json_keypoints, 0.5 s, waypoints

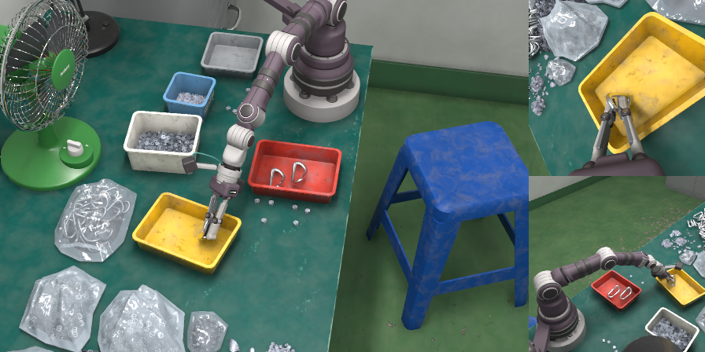R 429 210 42, 57 27 -78, 8 -96 -27, 5. Camera 946 1132 1363, -38 -55 -74, -82 57 0
{"arm": {"points": [360.9, 177.5, 135.1, 428.3, 221.7, 45.4, 430.4, 198.0, 38.7]}}

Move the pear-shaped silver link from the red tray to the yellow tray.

{"arm": {"points": [365.0, 165.5, 129.6, 431.6, 217.8, 42.1, 435.2, 177.8, 30.8]}}
